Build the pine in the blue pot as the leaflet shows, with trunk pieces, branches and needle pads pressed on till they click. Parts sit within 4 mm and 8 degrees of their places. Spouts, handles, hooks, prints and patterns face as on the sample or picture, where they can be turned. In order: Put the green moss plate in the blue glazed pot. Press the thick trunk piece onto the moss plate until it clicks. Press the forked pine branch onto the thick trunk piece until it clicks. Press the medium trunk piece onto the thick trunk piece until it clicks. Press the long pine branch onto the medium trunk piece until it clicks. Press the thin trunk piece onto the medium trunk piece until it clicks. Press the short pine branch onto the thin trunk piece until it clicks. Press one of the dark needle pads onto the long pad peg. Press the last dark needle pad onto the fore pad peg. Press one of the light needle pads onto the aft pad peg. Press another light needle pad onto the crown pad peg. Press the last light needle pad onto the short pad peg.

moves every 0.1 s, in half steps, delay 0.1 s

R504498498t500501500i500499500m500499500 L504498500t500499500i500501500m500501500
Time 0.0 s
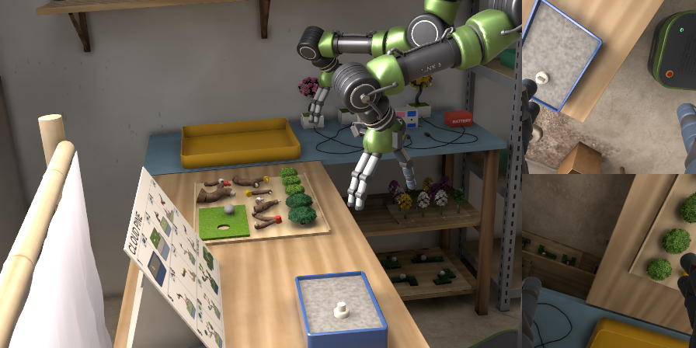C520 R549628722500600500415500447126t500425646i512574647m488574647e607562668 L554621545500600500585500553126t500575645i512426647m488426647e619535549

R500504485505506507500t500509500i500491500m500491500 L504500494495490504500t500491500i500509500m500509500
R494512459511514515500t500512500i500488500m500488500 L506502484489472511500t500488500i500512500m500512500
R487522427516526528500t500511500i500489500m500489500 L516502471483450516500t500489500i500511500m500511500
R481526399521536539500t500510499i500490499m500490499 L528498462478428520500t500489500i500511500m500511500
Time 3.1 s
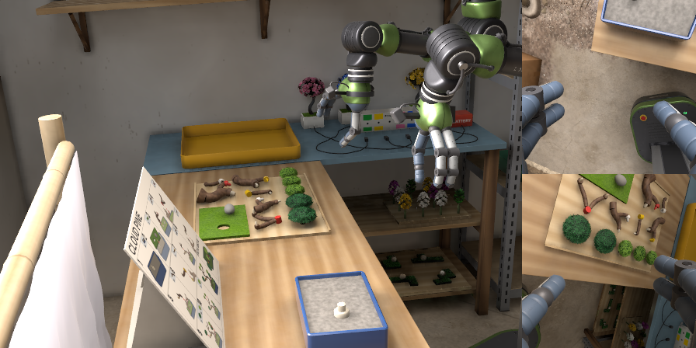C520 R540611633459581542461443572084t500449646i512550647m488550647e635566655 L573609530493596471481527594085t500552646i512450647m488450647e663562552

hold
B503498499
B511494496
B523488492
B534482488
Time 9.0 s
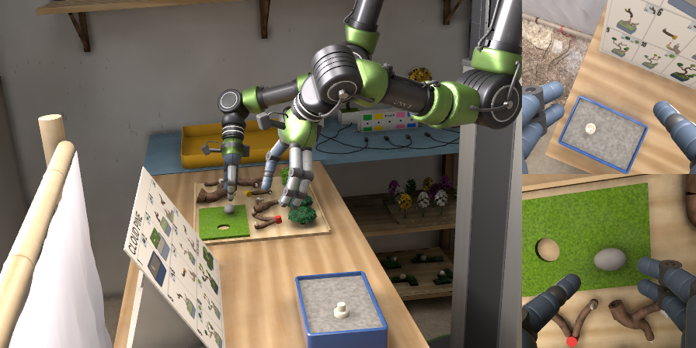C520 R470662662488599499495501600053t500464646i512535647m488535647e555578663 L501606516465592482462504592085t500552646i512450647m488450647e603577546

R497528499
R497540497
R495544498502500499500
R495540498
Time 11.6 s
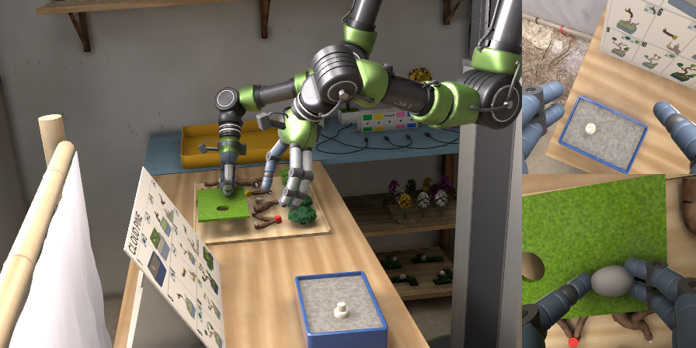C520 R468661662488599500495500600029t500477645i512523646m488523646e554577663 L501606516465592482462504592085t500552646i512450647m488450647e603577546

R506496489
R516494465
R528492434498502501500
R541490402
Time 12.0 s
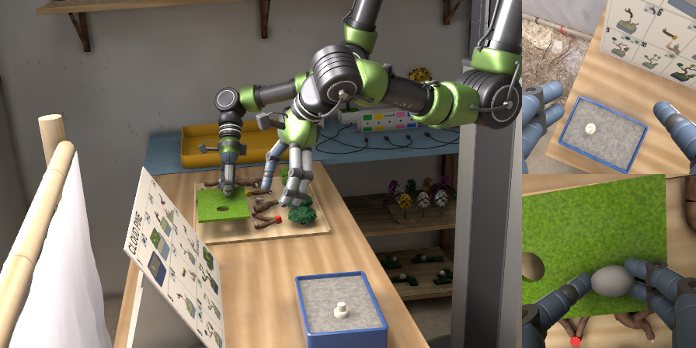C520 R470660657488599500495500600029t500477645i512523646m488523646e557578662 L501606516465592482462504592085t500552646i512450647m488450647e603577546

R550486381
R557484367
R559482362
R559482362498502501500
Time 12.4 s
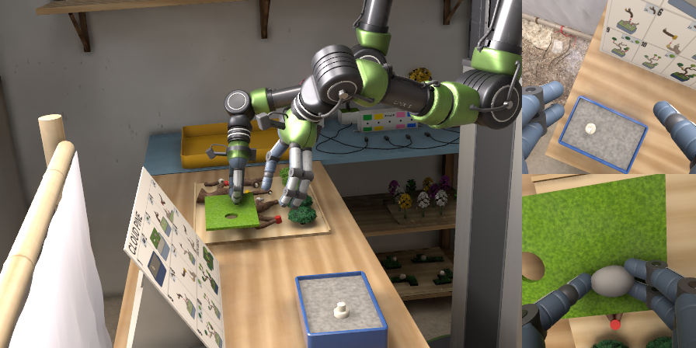C520 R477658639488599500496500600029t500477645i512523646m488523646e568580657 L501606516465592482462504592085t500552646i512450647m488450647e603577546

R559482362
R559482362
R560482360
R558482360496502500500
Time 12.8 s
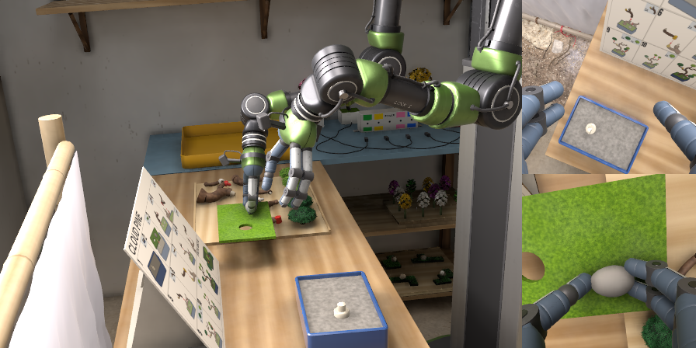C520 R487655615488599500497500600029t500477645i512523646m488523646e575581656 L501606516465592482462504592085t500552646i512450647m488450647e603577546

R560484360
R558484360
R560486360
R561488361
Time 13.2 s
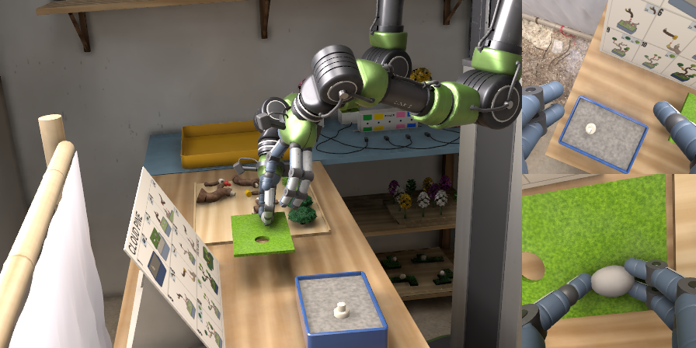C520 R497653591488599499498501600029t500477645i512523646m488523646e575581654 L501606516465592482462504592085t500552646i512450647m488450647e603577546

R561492361
R561492361498502501500
R561496361497502499500
R561498361
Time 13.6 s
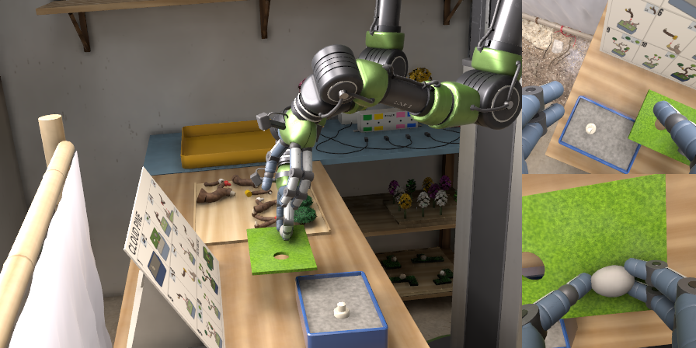C520 R509652564488599499499501600029t500477645i512523646m488523646e571580646 L501606516465592482462504592085t500552646i512450647m488450647e603577546

R562500363496502500500
R561504366
R558506376
R551506394
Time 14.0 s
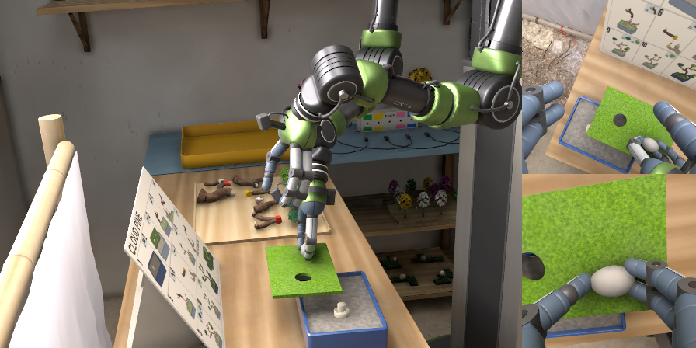C520 R518653543488599498500502600029t500477645i512523646m488523646e567577633 L501606515465592482462504592085t500552646i512450647m488450647e603577546

R538504421
R523502456
hold
hold
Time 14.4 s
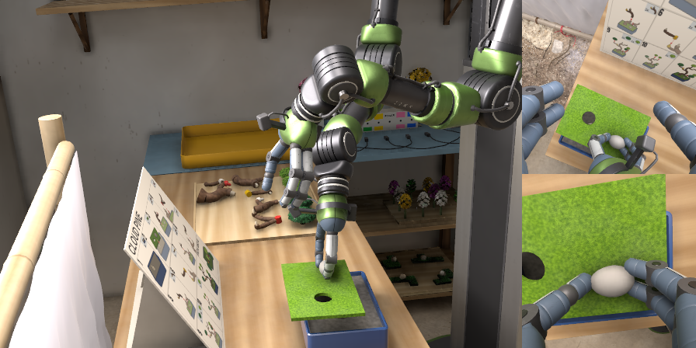C520 R524654530488599498499502600029t500477645i512523646m488523646e565574624 L501606515465592482462503592085t500552646i512450647m488450647e603577546

hold
hold
hold
hold
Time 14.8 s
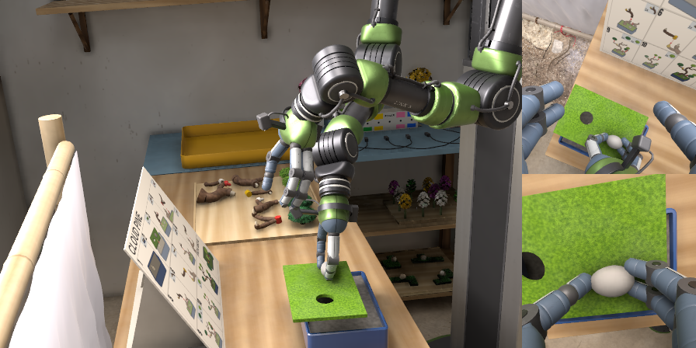C520 R524654530488599498499502600029t500477645i512523646m488523646e565574624 L501606515465592482462503592085t500552646i512450647m488450647e603577546

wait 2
R520500516
R538502528
R547506534
R544510532
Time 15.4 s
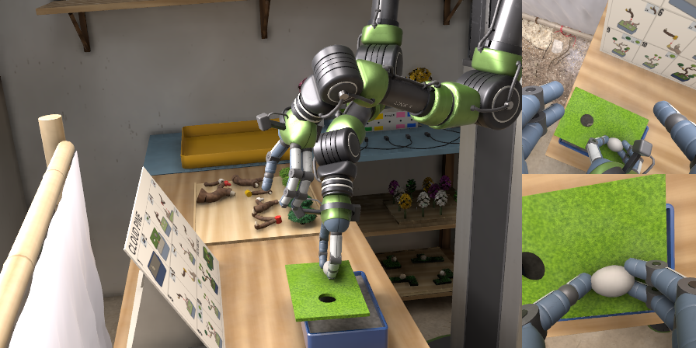C520 R527654533488599498500502600029t500477645i512523646m488523646e568576629 L501606515465592482462503592085t500552646i512450647m488450647e603577546

R531516522
R516520513
R506524504
R501526502
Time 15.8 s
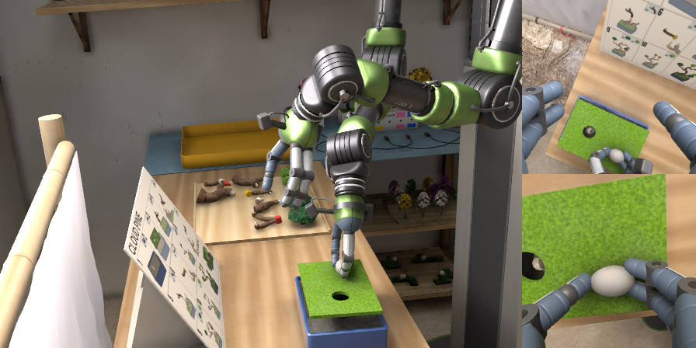C520 R532658536488599498500502600029t500477645i512523646m488523646e570577631 L501606515465592482462503592085t500552646i512450647m488450647e603577546

R501528502
R501528502
R503526503
R501522502
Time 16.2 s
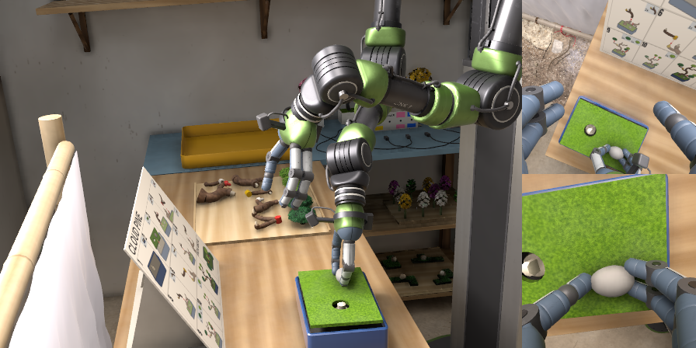C520 R532662536488599498499502600029t500477645i512523646m488523646e569576629 L501606515465592482462503592085t500552646i512450647m488450647e603577546

hold
Rt500520493i500483494
hold
hold
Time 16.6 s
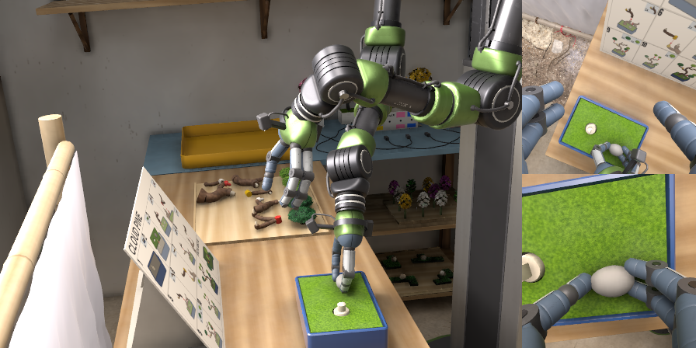C520 R532665536488599497499502600030t500476645i512523646m488523646e569576629 L501606515465592482462503592085t500552646i512450647m488450647e603577546

R503500503t500510497i500491497m500491498
R503502503t500501500i500500501m500500501
Rt500499500i500502500m500502500
Rt500498500i500503500m500503500
Rt500497500i500503500m500504500
R501498502t500495500i500506500m500506500
R503486501t500494500
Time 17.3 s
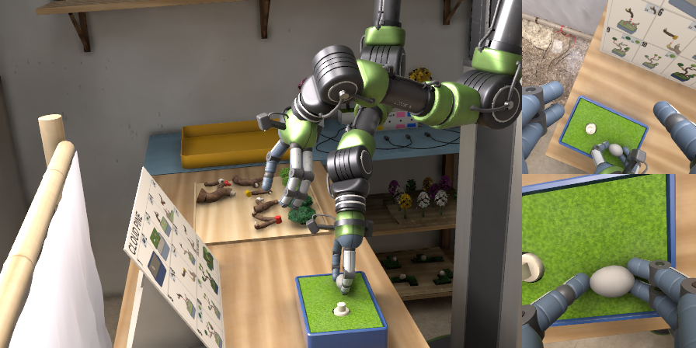C520 R532665536488599498499502600040t500471645i512528647m488528646e569576629 L501606515465592482462503592085t500552646i512450647m488450647e603577546

R503472503t500496500m500506500
R501454508502498504500m500502500
R496444517506494508500
R480444535513484521500m500499500
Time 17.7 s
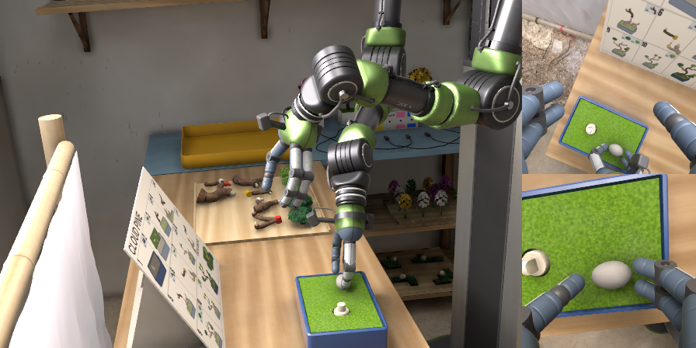C520 R532659537487599498498501600046t500468645i512531647m488531646e570577632 L501606515465592482462503592085t500552646i512450647m488450647e603577546

R460454554520472533500i500499500m500500501
R436474579533456547500t500504499i500496499m500497499
R419492597541446556500t500500501i500499500m500499500
R410504612551438559500t500506499i500496499m500495499
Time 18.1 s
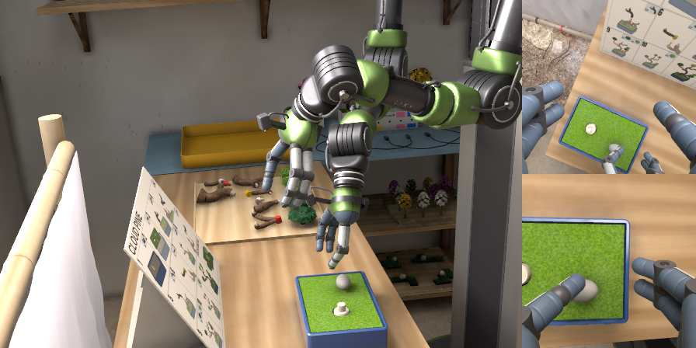C520 R522653548462592508478483596042t500470645i512529646m488530646e572579638 L501606515465592482462503592085t500552646i512450647m488450647e603577546

R409510619555434559500t500499500i500501500m500499500
R411514624560432555500
R415516629562430550500t500498501
R418516630564428543500
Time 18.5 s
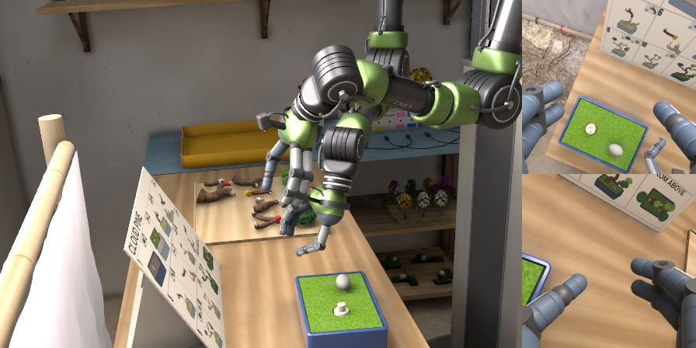C520 R505655569430570514456443570042t500470645i512529646m488528646e575580647 L501606515465592482462503592085t500552646i512450647m488450647e603577546

R421516631568428537500m500501500
R424518634569426530500
R426518638571426524500
R429518641572426517500
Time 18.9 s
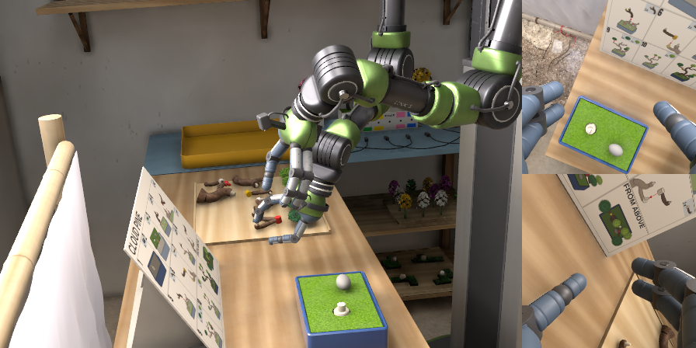C520 R491657592414551503450415519043t500470646i512529646m488529646e580581656 L501606516465592482462503592085t500552646i512450647m488450647e603577546

R433518641573428513500
R438516641571428505500
R440514640572430500500
R442510640571432494500
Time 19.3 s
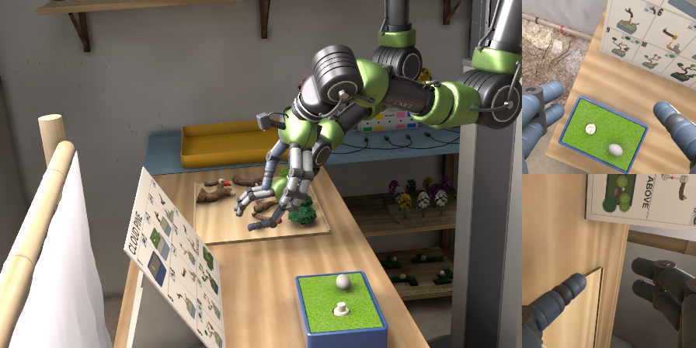C520 R478661618415550484460420456043t500470646i512529646m488529646e585581661 L501606516465592482462503592085t500552646i512450647m488450647e603577546

R444510641570432490500
R449508641569432484500
R450508645570432481500
R451504647571432477500
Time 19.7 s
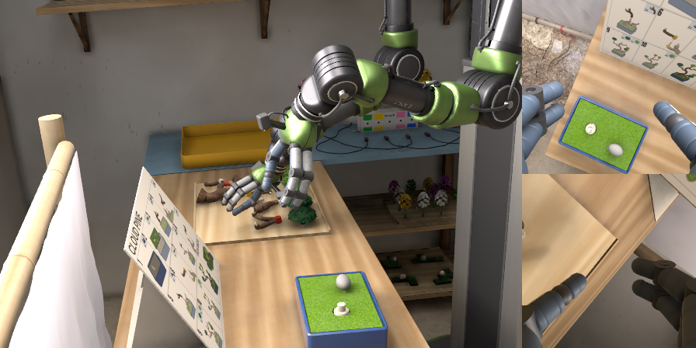C520 R471663639427564475479445420043t500470646i512529646m488529646e584581659 L501606516465592482462503592085t500552646i512450647m488450647e603577546

R453502650572432474500
R455500651572432470500
R460500652571432468500
R463498650570432466500
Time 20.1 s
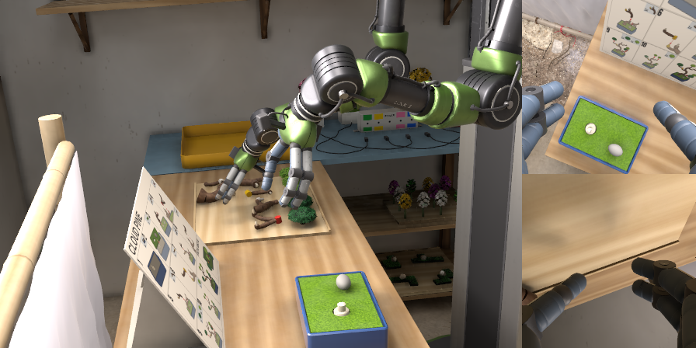C520 R464664664450584481511484402043t500470646i512529646m488529646e574581658 L501606516465592482462503592085t500552646i512450647m488450647e603577546

R467496644568434465500
R473492626558444469500
R478492603548454475500
R488494564531472485500
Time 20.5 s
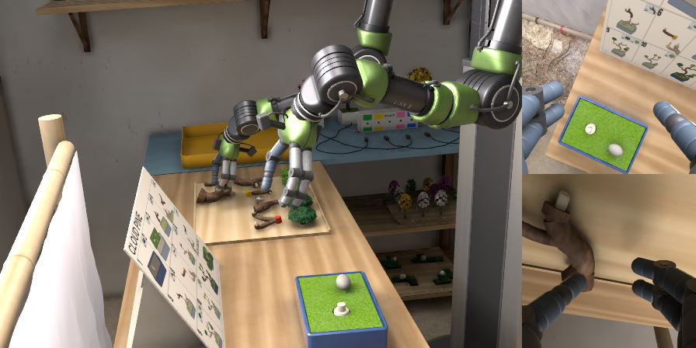C520 R459664687471596499544512411043t500470646i512529646m488529646e562579661 L501606516465592482462504592085t500552646i512450647m488450647e603577546

hold
hold
hold
hold
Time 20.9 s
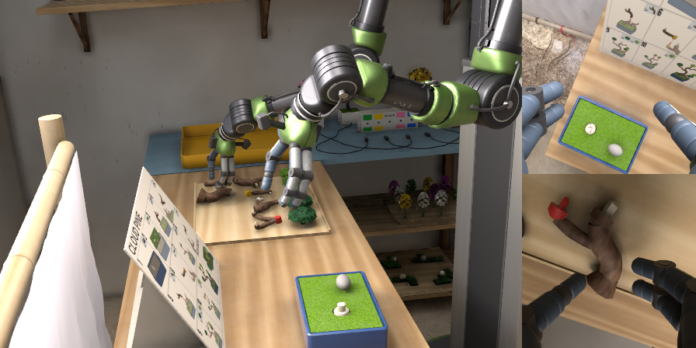C520 R459664691474596503550517415043t500470646i512529646m488529646e561579661 L501606516465592482462504592085t500552646i512450647m488450647e603577546

hold
hold
hold
R503498497
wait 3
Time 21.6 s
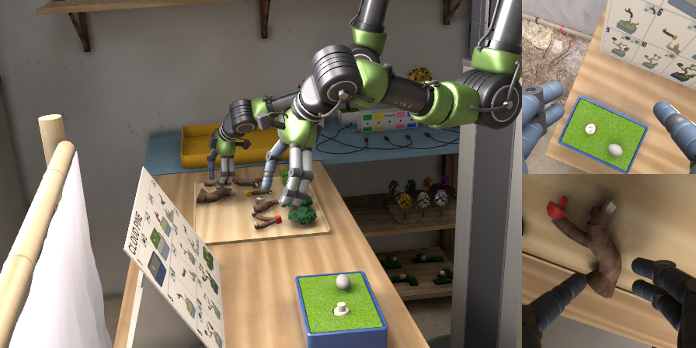C520 R459664691474596503550517415043t500470646i512529646m488529646e561579661 L501606516465592482462504592085t500552646i512450647m488450647e603577546

hold
R498510501500498500500
R494522500
R489534500503498501500
R489540500503498501500
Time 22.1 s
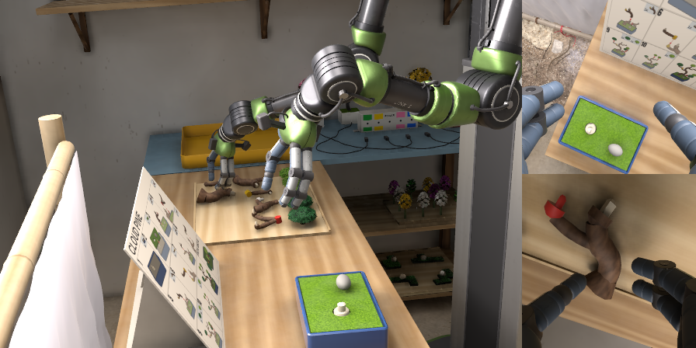C520 R458666691474596503550517415043t500470646i512529646m488529646e558578661 L501606516465592482462504592085t500552646i512450647m488450647e603577546

R489540500
R492536501t500505500i500497501m500497501
R494528500i500496501m500496501
R496520500t500506500i500495500m500495500
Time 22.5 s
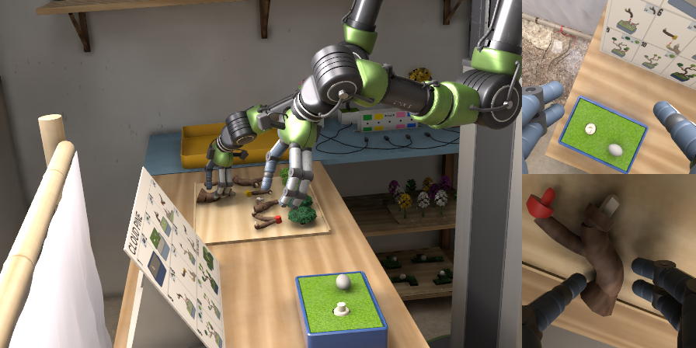C520 R456673691473596504551518416040t500472646i512528647m488528647e552576662 L501606516465592482462504592085t500552646i512450647m488450647e603577546

R498512501t500506500i500494500m500494500
R500504500t500506500i500494500m500494500
Rt500506500i500495500m500495500
Rt500506500i500495500m500494500
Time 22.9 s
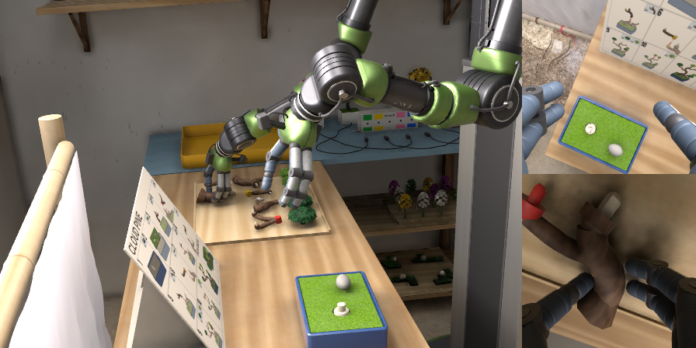C520 R455675691473596504551518416025t500479646i512521647m488521647e549576663 L501606516465592482462504592085t500552646i512450647m488450647e603577546

Rt500501500i500494500m500494500
Rt500511495i500491497m500491497
Rt500523489i500483493m500483493
R503496501t500532482i500477489m500477489
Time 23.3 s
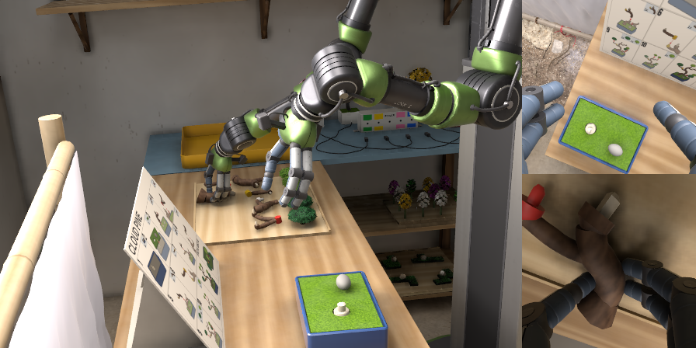C520 R455675691473596504551518416021t500482645i512519647m488519647e549576663 L501606516465592482462504592085t500552646i512450647m488450647e603577546

R503488501t500530484m500476489
R503478501i500476489m500475489
R502460499t500527486i500475489
R502444499
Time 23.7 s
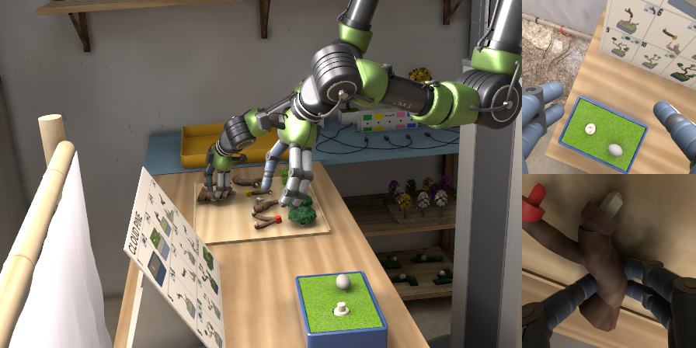C520 R455674691473596504551518416019t500483644i512520647m488520647e552577662 L501606516465592482462504592085t500552646i512450647m488450647e603577546

R504434498
R502434499
R504454498
R502476499
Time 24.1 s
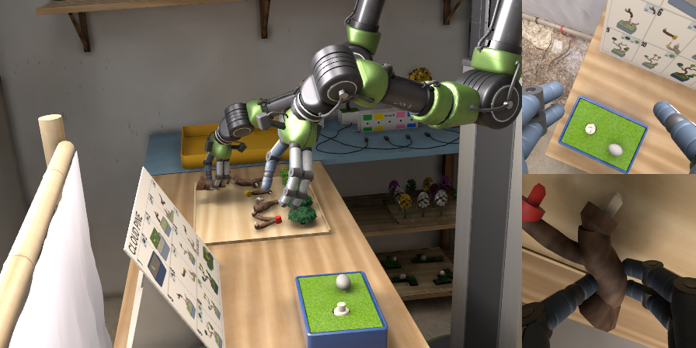C520 R455663691473596504551518416019t500483644i512519647m488520647e558578661 L501606516465592482462504592085t500552646i512450647m488450647e603577546

hold
hold
hold
hold
R503496501
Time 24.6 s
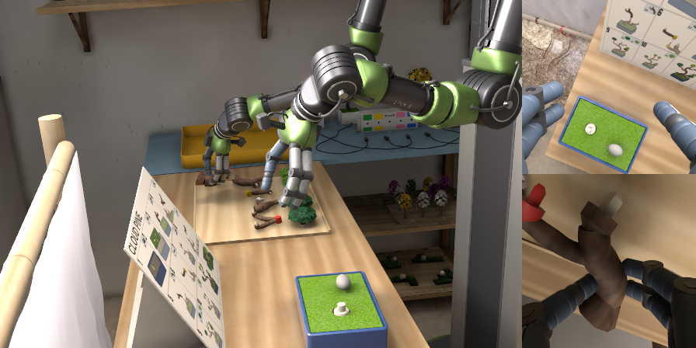C520 R455662691473596504551518416019t500483644i512519647m488520647e558578661 L501606516465592482462504592085t500552646i512450647m488450647e603577546

hold
Rt500527487m500474488
R503498501
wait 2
R509490475493504494500
R518482445486508487500
R529472410477514477500
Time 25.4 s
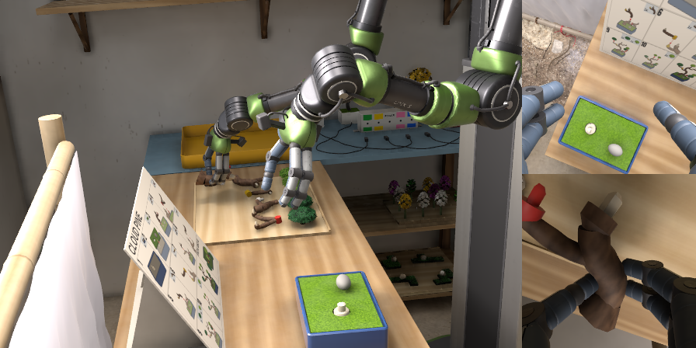C520 R456661688476597502550514414019t500483644i512519647m488520647e559579661 L501606516465592482462504592085t500552646i512450647m488450647e603577546

R537468387470518471500
R541464372466520466500
R544462362464520465500
R545460360461522464500
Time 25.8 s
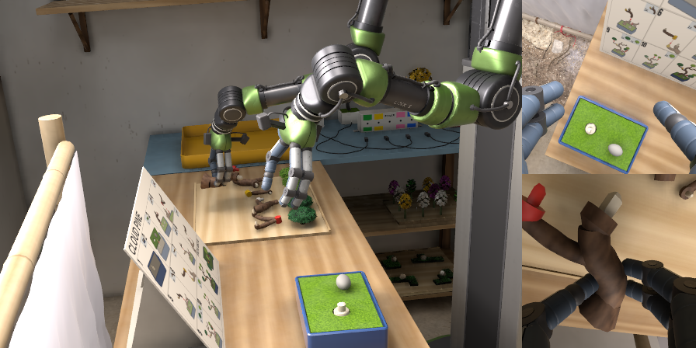C520 R463655667493599486540490409019t500483644i512519647m488520647e558578658 L501606516465592482462504592085t500552646i512450647m488450647e603577546

R545460360461522464500
R545458360461522464500
R546460361463522464500
R546460361463522464500
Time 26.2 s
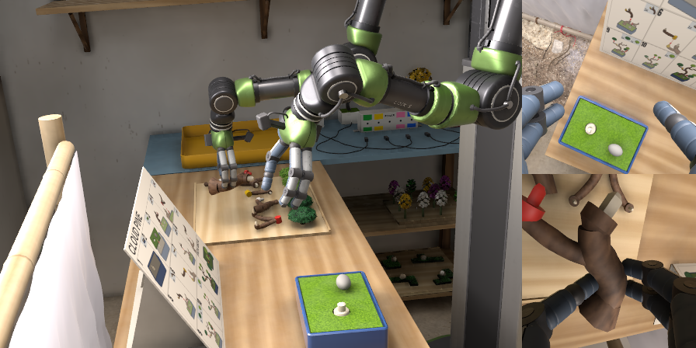C520 R471649642509593464523463410019t500483644i512519647m488520647e555578655 L501606516465592482462504592085t500552646i512450647m488450647e603577546

R546460361462522462500
R547462359460522462500
R547462359461522464500t500526488
R548462361461522464500
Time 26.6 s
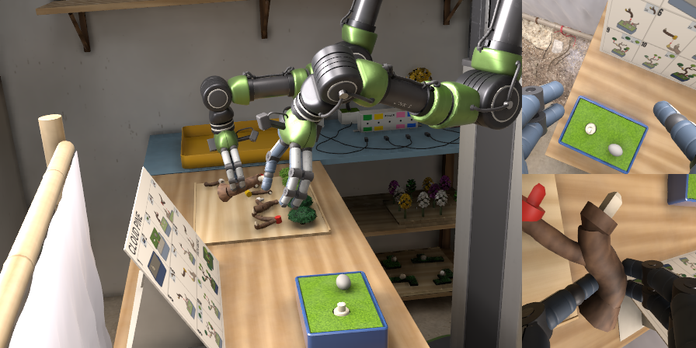C520 R479642618521579443502442419019t500483644i512519647m488520647e551576652 L501606516465592482462504592085t500552646i512450647m488450647e603577546

R548462361463522464500
R548462361463522464500
R548464361463522464500 L503498503t500496500i500504500m500504500
R548464361461522464500 L513496521500502504500t500489500i500512500m500512500
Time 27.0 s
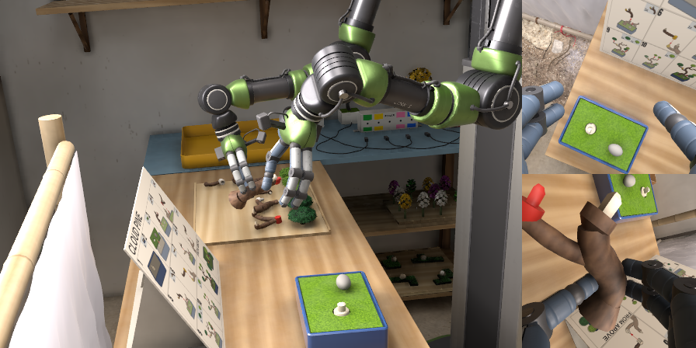C520 R487636593528560425479428434019t500483644i512519646m488519647e550575648 L501606516465592482462504592084t500551646i512450647m488450647e603577546

R548464361460524462500 L522494543502506510500t500489500
R548464361461524464500 L533498568502508514500t500489500i500512500m500512500
R548464362463524464500 L537506588503510516500t500488500i500512500m500512500
R548464362464522465500 L533522599503510516500t500499500i500501500m500501500
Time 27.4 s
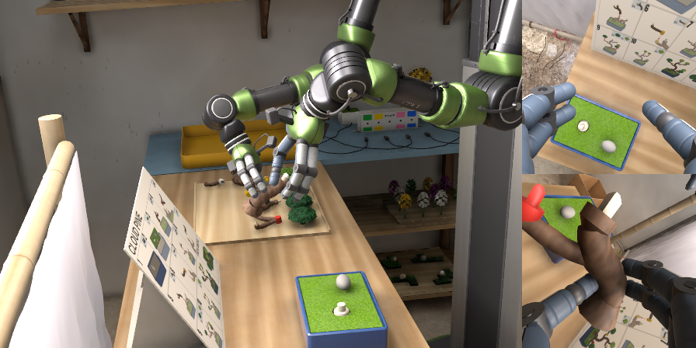C520 R496628566527533409452423458019t500483644i512519646m488519647e549575644 L506606528457589485466500594053t500536646i512466647m488466647e611580551

R546466368464522465500 L523532601503510516500t500488498i500509499m500509499
R541472385468520470500 L509536589504508514500t500496500i500504500m500504500
R533478408475516476500 L502532571502506510500t500488497i500509498m500509498
R519486442485510485500 L499522544t500475492i500521495m500521495
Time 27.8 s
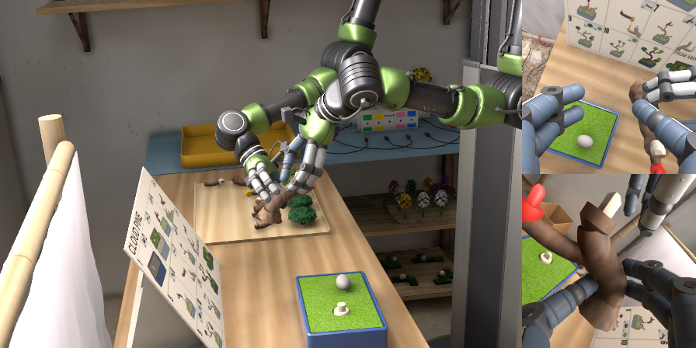C520 R502624548521514403438426476019t500483644i512519646m488519647e549574639 L508611541450586487470496595042t500529645i512471646m488471646e622581556

Lt500493499i500505499m500505499
L501502508t500507503i500496502m500496502
Ri500475488m500473487 L502500504501500502500i500489503m500489503
R503498501 L503498501
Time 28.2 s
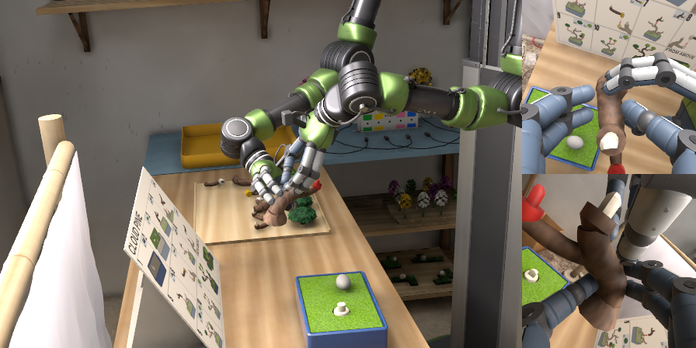C520 R503623545520510402435427479019t500483644i512519646m488519646e549574638 L507613544449585488471496595037t500528646i512473647m488473647e623581557

hold
L502500499i500499500m500499500
L496510500
L489522500498502501500
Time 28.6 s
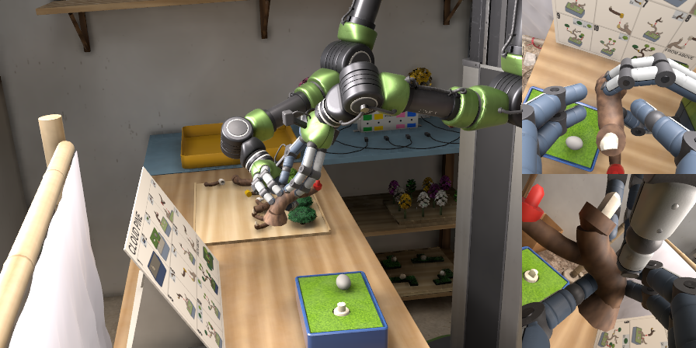C520 R503623545520510402435427479019t500483644i512519646m488519646e549574638 L507613544449585488470496595041t500529646i512471647m488471647e623581557

L483532501
L480536500497502499500
L482536499
L484532498t500495500i500504500m500504500
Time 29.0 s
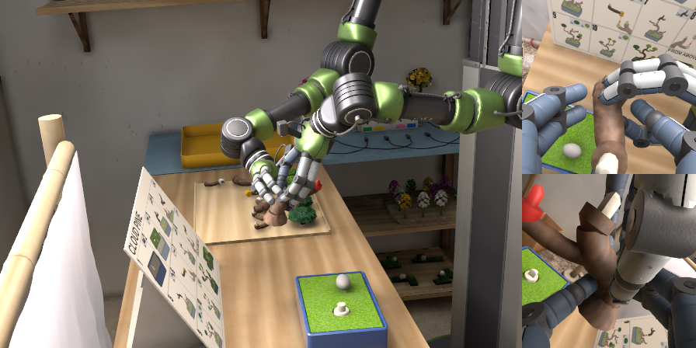C520 R503623545520510402435427479019t500483644i512519646m488519646e549574638 L504619543449585488471497596041t500529646i512471647m488471647e620581556

L487526499t500494500i500505500m500505500
L488520498t500494500i500505500m500505500
Lt500494500i500505500m500505500
Lt500494500i500505500m500505500
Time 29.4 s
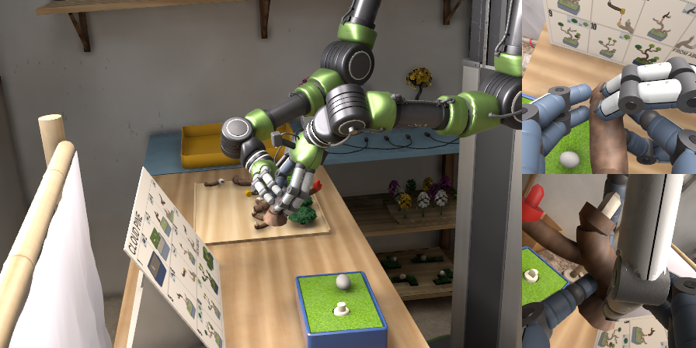C520 R503623545520510402435427479019t500483644i512519646m488519646e549574638 L501623543449585488472497596029t500523646i512476647m488476647e618581555

Lt500494500i500505500m500505500
Lt500494500i500505500m500505500
Lt500499500i500505500m500500499
Lt500497499i500501500m500502500
Lt500482492i500512495m500514495
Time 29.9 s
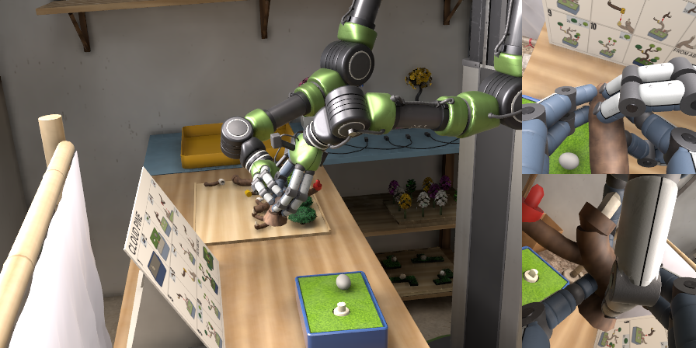C520 R503623545520510402435427479019t500483644i512519646m488519646e549574638 L501623543449585488472497596021t500518646i512481647m488479647e618581555

Lt500468483i500523490m500525490
Lt500469483i500523490m500525490
Lt500471484m500524490
Lt500468482i500525489m500527488
Lt500465479i500528487m500530486
Lt500462475i500531484m500533484
Rt500520492i500481492m500479491
R501500502t500507498i500493498m500493498
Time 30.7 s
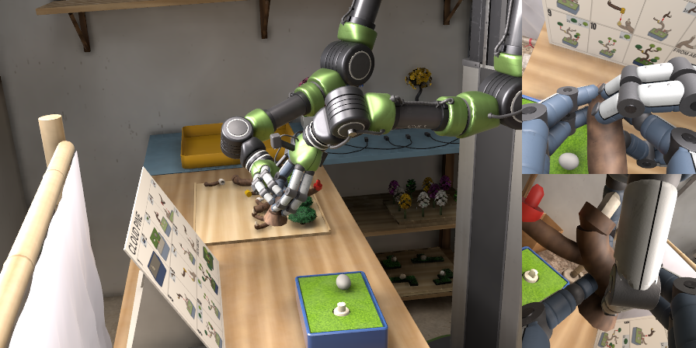C520 R503623545520510402435427479020t500482644i512519646m488519646e549574638 L501623543449585488472497596017t500516644i512483646m488480646e618581555

R501502502t500499500i500501500m500501500
Rt500498500i500502500m500502500
Rt500497500i500503500m500503500
Rt500496500i500503500m500503500
